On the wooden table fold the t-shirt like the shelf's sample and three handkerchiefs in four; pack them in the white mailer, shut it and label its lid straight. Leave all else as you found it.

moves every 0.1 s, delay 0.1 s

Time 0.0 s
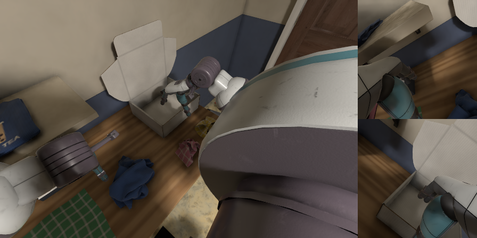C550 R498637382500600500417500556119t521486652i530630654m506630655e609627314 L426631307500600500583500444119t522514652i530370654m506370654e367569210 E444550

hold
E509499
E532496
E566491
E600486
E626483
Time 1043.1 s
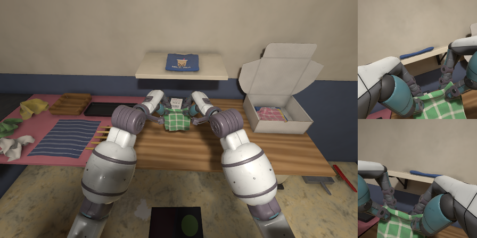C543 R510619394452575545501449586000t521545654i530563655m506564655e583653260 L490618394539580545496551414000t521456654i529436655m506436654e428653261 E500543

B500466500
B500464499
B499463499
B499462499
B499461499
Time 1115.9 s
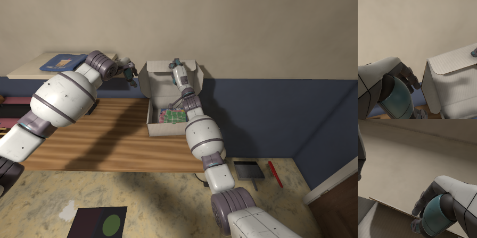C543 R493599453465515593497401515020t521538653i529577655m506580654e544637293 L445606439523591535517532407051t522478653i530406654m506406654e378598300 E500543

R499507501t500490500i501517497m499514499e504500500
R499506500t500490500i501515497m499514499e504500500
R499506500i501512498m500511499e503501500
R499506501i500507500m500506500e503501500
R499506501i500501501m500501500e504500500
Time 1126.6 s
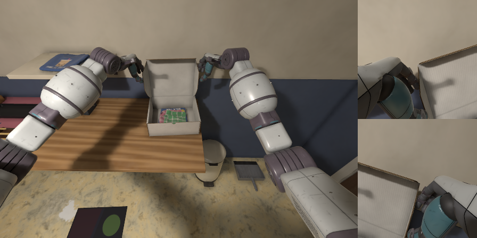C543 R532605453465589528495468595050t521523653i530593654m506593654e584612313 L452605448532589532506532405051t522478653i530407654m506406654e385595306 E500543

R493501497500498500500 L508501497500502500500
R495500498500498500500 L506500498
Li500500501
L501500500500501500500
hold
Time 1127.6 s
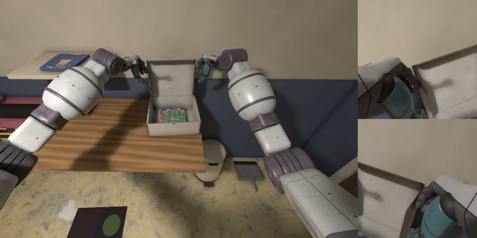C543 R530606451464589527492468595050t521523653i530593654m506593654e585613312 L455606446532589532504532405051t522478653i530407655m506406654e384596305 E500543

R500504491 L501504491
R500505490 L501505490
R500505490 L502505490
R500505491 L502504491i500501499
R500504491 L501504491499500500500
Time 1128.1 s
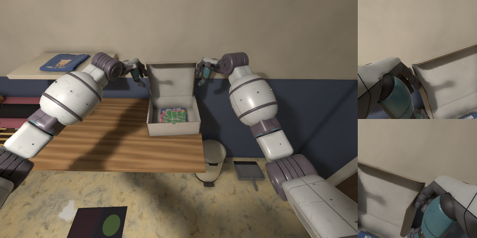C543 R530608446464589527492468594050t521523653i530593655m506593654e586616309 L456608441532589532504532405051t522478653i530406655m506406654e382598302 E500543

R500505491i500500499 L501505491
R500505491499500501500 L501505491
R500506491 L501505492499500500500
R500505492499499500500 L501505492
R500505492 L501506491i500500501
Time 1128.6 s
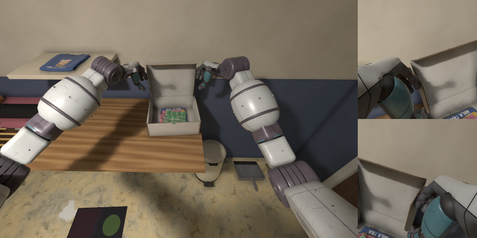C543 R530611441464589527493469595050t521523653i530593654m506593654e588620305 L456611436532590531505531405051t522478653i530407654m506406654e380601299 E500543

R501505491499500500500i499500500 L500506491499500500500
R501506491 L500506491
R501505492499500500500 L501504492499501500500
R501506492 L501506492e494499496
R500506491498500500500 L501506492498500500500
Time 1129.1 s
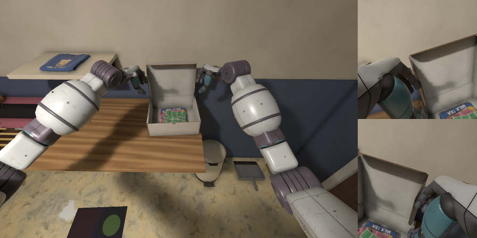C543 R530614437464590525492470595050t521523653i529594654m506593654e590623301 L457614432532590529504529405051t522478653i530407655m506406654e378602296 E500543

R500506491i501499500 L500506491
R501504493 L501504493
R501503495 L500503495
hold
L500500499
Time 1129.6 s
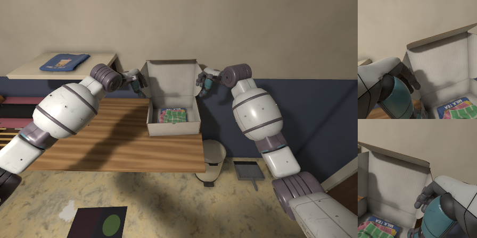C543 R530616433464590524493472596050t521523653i530593654m506593654e591625299 L457616428532590528505528404051t522478653i530407655m506406654e376602294 E500543

hold
hold
R502496500500499500500t500497500i500503500m500502500 L499496500500501500500t500501500i500498500m500499500
R503491500501498500500t500495500i500505500m500505500 L497491500501501499500t500505500i500495500m500495500
R505484501503498501500 L495484500503502499500
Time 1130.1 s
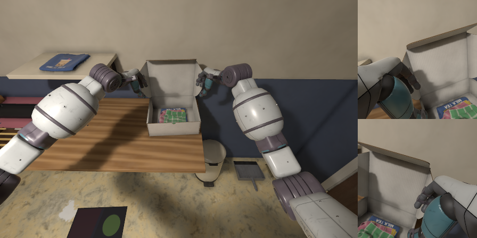C543 R531614433464590524491471595054t521521653i530595654m506595654e592624299 L456614428533590528504529404053t522479653i530405655m506405654e376602294 E500543

R506481500503498502500 L494482500503503499500
R507479500503498502500 L492479500504503499500
R507479501503497501500 L492479500504502499500
R508481501503497501500 L493480499503502498500
R508480501503497502500 L493479500503503498500
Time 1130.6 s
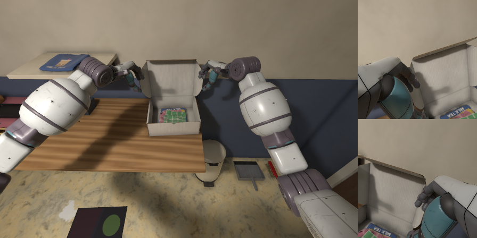C543 R534604433460588527488465593059t521518653i530598654m506598654e595621301 L453604428536587532500535406060t522482653i530402655m506401654e372599293 E500543

R507480501503497502500 L493479500504503499500
R507480503504497502500 L493481502504503499500
R506485507504497501500 L493485507503503499500
R505491513503497501500 L493490513503503499500
R505495519502497501500 L494495518503503499500e501492507
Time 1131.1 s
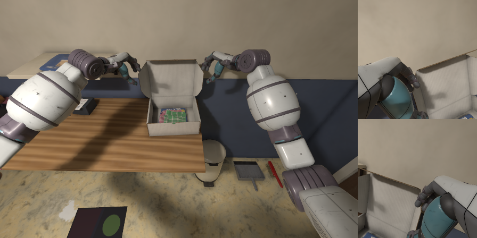C543 R537595437457585531484459590059t521518653i530598654m506598654e597617303 L449594431539585536496540409060t522482653i530402655m506401654e370595293 E500543

R504497522503497501500 L493499520503503500500
R504498522503497501500 L492498521503503500500
R504498521503498500500 L493498520503503500500
R504497521503498500500 L493497520503503500500
R504498521503497501500 L493497521504503500500
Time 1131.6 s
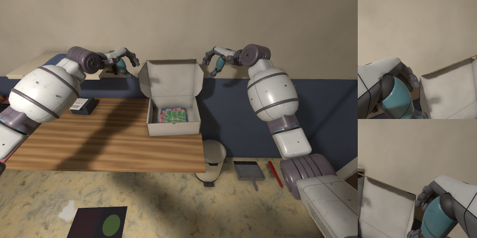C543 R539593446454583532480456587059t521518653i530598654m506598654e595613308 L446593440541583537491545411060t522482653i530402655m506401654e372592297 E500543

R504498521504497501500 L493499521503502500500
R503499522503498500500 L494500521503502499500
R502499522503498500500 L496499521503502499500
R501500522503498501500 L496501522503502500500
R500502521 L497501522
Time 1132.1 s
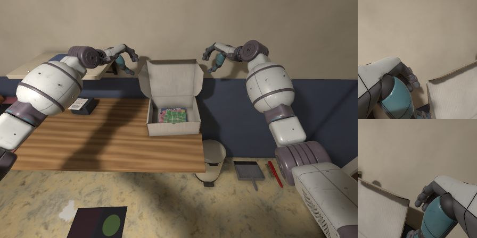C543 R541593459451581534475450583059t521518653i530598654m506598654e590604316 L443593453544580540487550414060t522482653i530402655m506401654e378590304 E500543

R500501521502499500500 L497502521502501500500
R500502520503499500500 L498503520503501500500
R499505518 L498506518503501500500
R499512512501500500500 L499511513
R499515507 L500516507
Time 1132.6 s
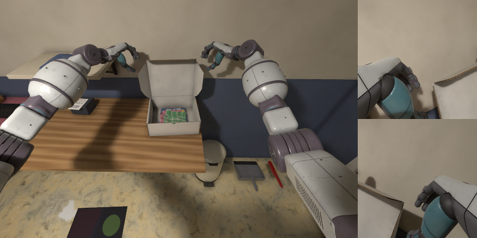C543 R540595469450579535474448581059t521518653i530598654m506598654e584598321 L442595462545579542485553416060t522482653i530402655m506401654e386589310 E500543

R499517503 L501516502500500500500
R499512501 L501512500
R500506500 L500505500
hold
hold
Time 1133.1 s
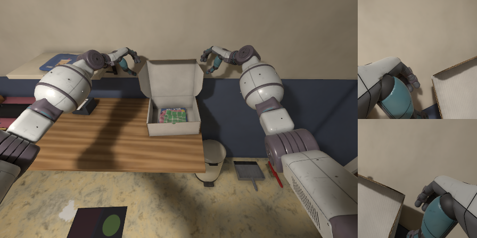C543 R540600470450579536474448581059t521518653i530598654m506598654e583599321 L443600463545579542485553416060t522482653i530402655m506401654e387591310 E500543

hold
R498500499 L502501500
R496500499 L505501500
R493500499 L508501500e500498501
R491500498501500501500 L509500500
R489500498 L510500499
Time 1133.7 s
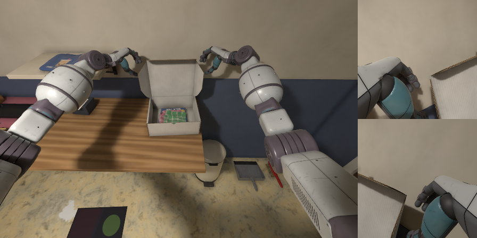C543 R538601469450579536474448581059t521518653i530598654m506598654e582600321 L445601463545579542485553416060t522482653i530402655m506401654e387591310 E500543

R489501498 L511501499
R490501498 L510501500
R490501498 L510500500
R490501498 L511501500
R489500498 L511501500
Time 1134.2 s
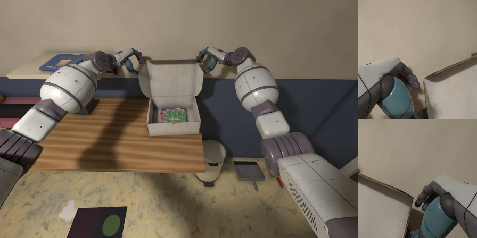C543 R533601468450579536475447581059t521518653i530598654m506598654e581602320 L450601463545579542485553416060t522482653i530402655m506401654e389591311 E500543

R490501499 L511500500
R490501499 L511500500
R490501499t501500501 L511500500t500499500
R489501499 L510501500
R491500499 L508501500
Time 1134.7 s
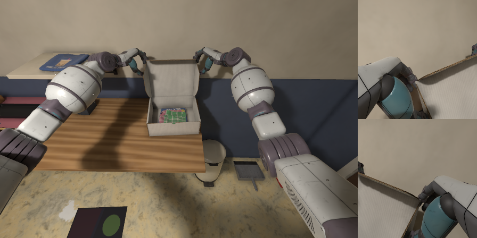C543 R528601467450579536475447581061t521517653i530598654m506598654e578603320 L456601463545579542485553416061t521483653i530402655m506401654e391592312 E500543

R493500499 L506501500i500500499
Rt502500500 Lt501498500
L502500501
hold
Lt502498501
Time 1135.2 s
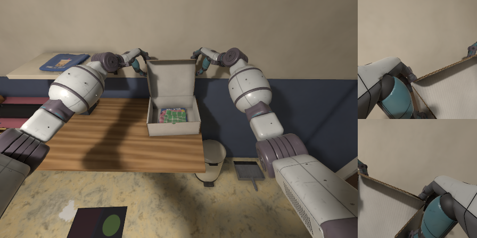C543 R525601467450579536475447581061t521517653i530598654m506598654e578604320 L458601463545579541485552416061t521483653i530402654m506401654e392592312 E500543

R499500500
Rt502501500i499500501 Lt502497501i500500501
Lt501497500
hold
Ri500499500 L500501500501499500500
R500501498501500500500 L500501498502499500500t501498499
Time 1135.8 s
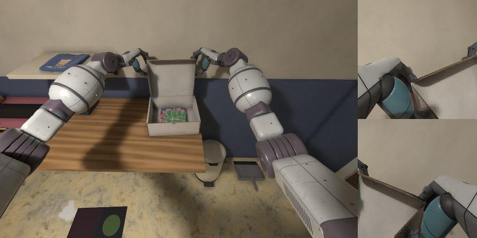C543 R525601467450579536475447581061t521518653i529599655m506598654e578604320 L458601463545579542485553416060t521482654i530401655m506401654e392593312 E500543

R500502495502500500500 L500502495503500500500
R500503492504500500500i501499499 L501502492504500500500i500501499
R500503490505500501500 L501503490505500500500
R500504489505500501500 L501503489505500500500t501499500
R500504489505500501500e508515487 L501503489505500500500i500501500
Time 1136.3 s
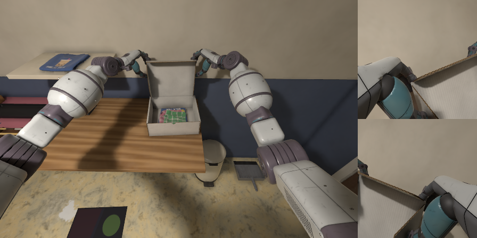C543 R525602464450576541475442577060t522518653i530598654m506598654e579610315 L458602459544576547485558420060t521482653i530402654m506401654e388597308 E500543

R500503489505500500500 L501504489505500500500
R501504488505500500500 L501504489506500500500
R500504489505500501500 L501504490506499500500e493510488
R500505489505500501500t501500499 L501505490505499500500t501500500e494510489
R500505490505500501500 L501504490505500500500e496510489
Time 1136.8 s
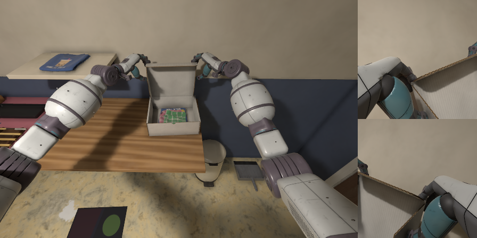C543 R526603458449572548475435572060t522518653i530598654m506598654e583618309 L458604454544571555486566426059t521481653i530402654m506401654e385602302 E500543

R501506490505500500500 L501505490505500500500
R501505490505500500500t501499500 L501505490505500501500
R501505490505500501500 L502506489505500501500
R500505490505500501500 L501505490505500500500i500500501
R500505490505500500500t500499501i499499501 L501506490505500500500t501501501
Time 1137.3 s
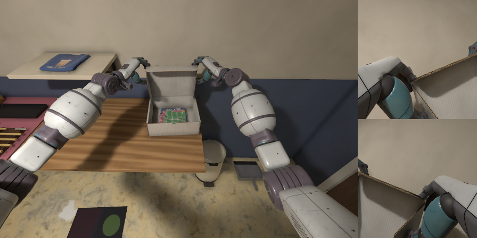C543 R526606453449567554476429566060t522518652i530598654m506598654e584624302 L459606449543567561485572432059t521482653i530402654m506401654e384609296 E500543

R500505490505500500500 L501505490505500500500
R500506489505500501500 L501505490505500500500
R501506490505500501500i500499500 L501505490505500500500
R501505490505500500500 L501505490505500501500
R500503492504500500500 L501504492504500500500t501500500i500500499
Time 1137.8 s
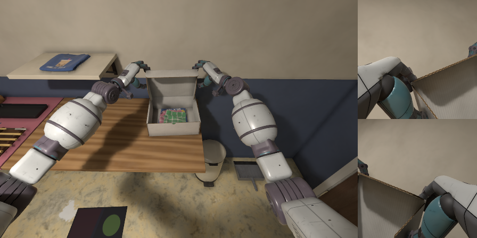C543 R527608448449562560476423559061t521517653i529598655m506598654e586630296 L459608444543561567484577439060t521482654i530402655m506401654e383615289 E500543

R500503494503499501500 L501503495503500500500
L501502498
Ri501500499
hold
Rt501501500 Lt502500499
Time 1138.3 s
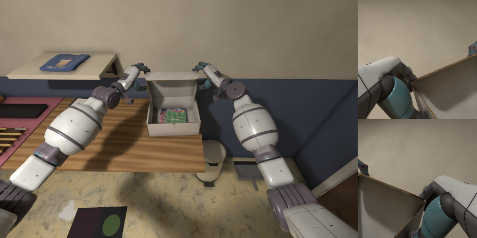C543 R527609446448559562476421556061t521517653i530598654m506598654e587631294 L459609442542559569484579441060t521482653i530402654m506401654e383617288 E500543

hold
R499501500 L500501500
R499502498501500500500 L500502498501500500500
R500504496503501500500 L500503495503500500500
R500506493504501500500 L501505493504500500500
R500507492504500500500i500500501 L501506491504500500500t501501501
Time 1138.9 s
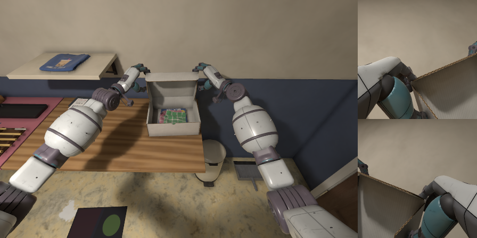C543 R527610444449557564476419554060t521518653i530598654m506598654e587633292 L459610440542557571484581444060t521482653i530402654m506401654e383618286 E500543

R500507491505500500500t502501500 L501507491505500501500
R500507491505500500500i499499501 L501507491505500501500
R500508491505500500500 L501508491505500500500
R500507491505500501500 L501507491505500500500
R500508491505500501500 L501508491505500500500
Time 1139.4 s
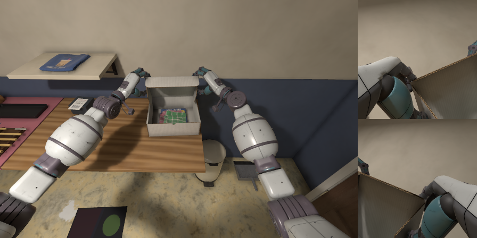C543 R527613440449552569476415546060t521518653i529599655m506598654e586638286 L460614435542551575483586451060t521482653i530402654m506401654e383623280 E500543

R500508491505500500500t501500500i500498499 L501507491505500500500
R500508491505500500500 L501508491505500501500
R500507491505501501500 L501507491505500501500t502500500
R500508491505500501500 L501507491504500500500
R500508492505500500500 L501508491504500500500
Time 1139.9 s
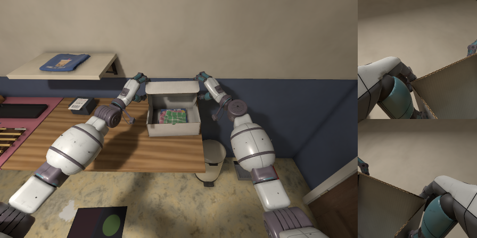C543 R527617435449545573477411538060t521518653i529597654m506598654e581643279 L460617431541545579482589459061t521483653i530402654m506401654e384627275 E500543

R500509492505500500500i501500500 L501509492505500500500
R500509493505500500500 L501509493505500500500
R500510493504500501500 L501510493505500500500
R500509493504501501500t502499500 L501509493505500501500
R500510493505500500500 L501510493505500501500
